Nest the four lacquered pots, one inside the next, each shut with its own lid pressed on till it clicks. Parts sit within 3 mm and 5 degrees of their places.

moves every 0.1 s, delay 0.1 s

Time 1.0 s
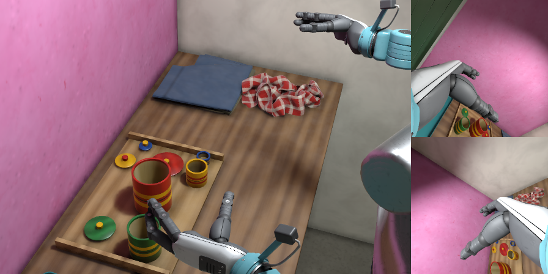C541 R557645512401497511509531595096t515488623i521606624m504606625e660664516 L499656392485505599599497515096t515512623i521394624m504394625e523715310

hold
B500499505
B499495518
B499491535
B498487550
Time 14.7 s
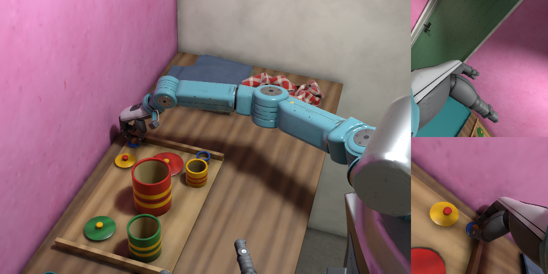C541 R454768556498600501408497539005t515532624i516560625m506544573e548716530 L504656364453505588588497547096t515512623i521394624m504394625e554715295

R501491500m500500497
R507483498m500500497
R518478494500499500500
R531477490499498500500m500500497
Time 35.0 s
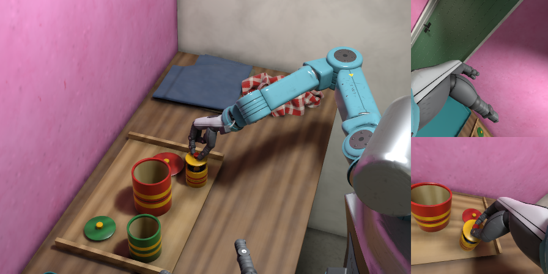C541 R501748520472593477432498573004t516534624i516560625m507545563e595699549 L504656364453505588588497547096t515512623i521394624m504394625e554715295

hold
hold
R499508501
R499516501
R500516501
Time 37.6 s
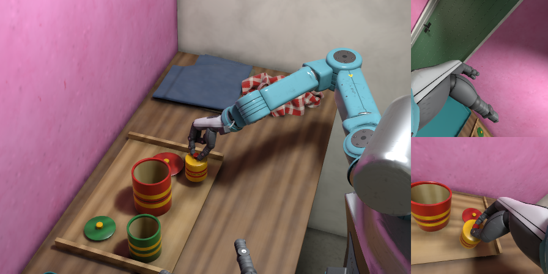C541 R501749520473593477432498573004t516534624i516561625m507545563e595700549 L504656364453505588588497547096t515512623i521394624m504394625e554715295

R502491495500499500500
R504489490
R506486482500498500500
R508483474500498500500
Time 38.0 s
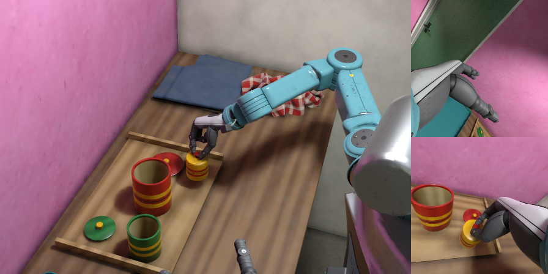C541 R502745517473593477431498572004t516534624i516561625m507545563e595700549 L504656364453505588588497547096t515512623i521394624m504394625e554715295

R508482468500497500500
R506482463499497500500
R502482461499497500500
R499483460500497500500
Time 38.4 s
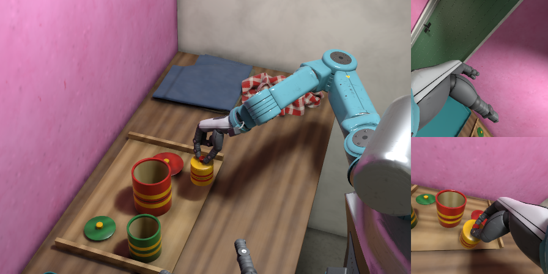C541 R505738505473593476429498570004t516534624i516561625m507545563e590702549 L504656364453505588588497547096t515512623i521394624m504394625e554715295

R495485460500497500500
R491486460500497500500
R486487461500497500500
R482488462500496500500e450503475
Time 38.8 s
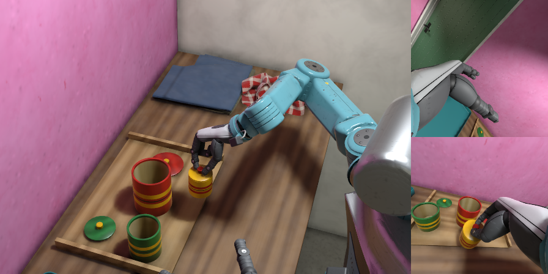C541 R502731486474593474425498567004t516534624i516561625m507545563e564708542 L504656364453505588588497547096t515512623i521394624m504394625e554715295

R477489465500496500500
R473490468500497500500
R469493471500497500500
R466495474500497501500
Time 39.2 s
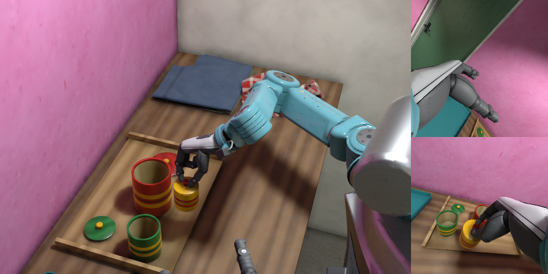C541 R492726471476593473422498563004t516534624i516561625m507545563e547708530 L504656364453505588588497547096t515512623i521394624m504394625e554715295

R465498478500497501500
R465500482499497501500
R469504487499497501500
R474507491500497501500
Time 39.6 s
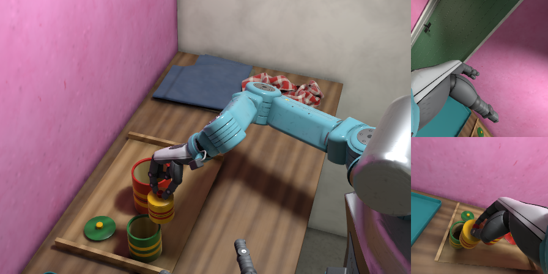C541 R477726462477593472419498559004t516534624i516561625m507545563e538710521 L504656364453505588588497547096t515512623i521394624m504394625e554715295

R482507495
R490506498
R496504500
R499503500
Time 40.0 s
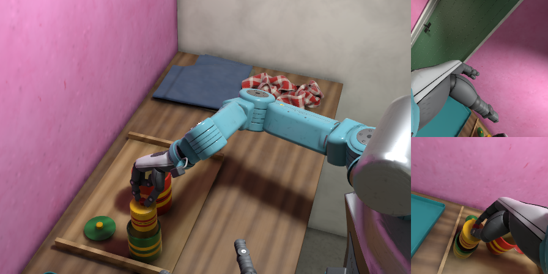C541 R471729460477593472418497558004t516534624i516561625m507545563e536711519 L504656364453505588588497547096t515512623i521394624m504394625e554715295

hold
R500500500
hold
hold
R500503500
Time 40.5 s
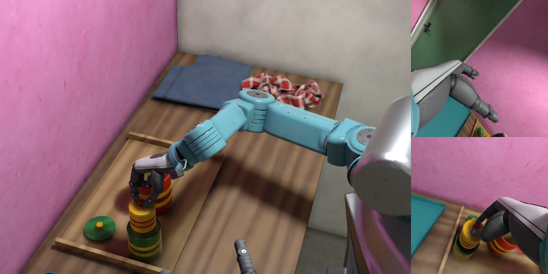C541 R470729460477593472418497558004t516534624i516561625m507545563e536711519 L504656364453505588588497547096t515512623i521394624m504394625e554715295

R500508500e502500503
R500515500
R500520500
R500527500
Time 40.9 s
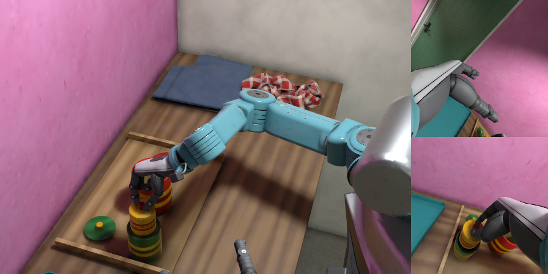C541 R470734460477593472418497558004t516534624i516561625m507545563e537713520 L504656364453505588588497547096t515512623i521394624m504394625e554715295

R500531500
R500532500
R500530500
R500525500
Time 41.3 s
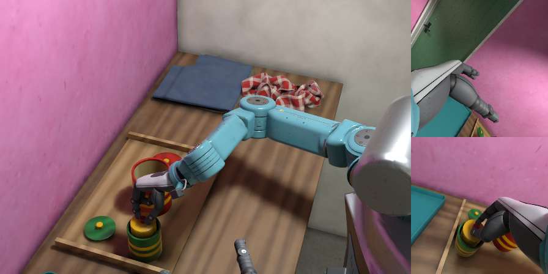C541 R470745460477593472418497558004t516534624i516561625m507545563e539718521 L504656364453505588588497547096t515512623i521394624m504394625e554715295

R500519500
R500512500
R500505500
R501503500
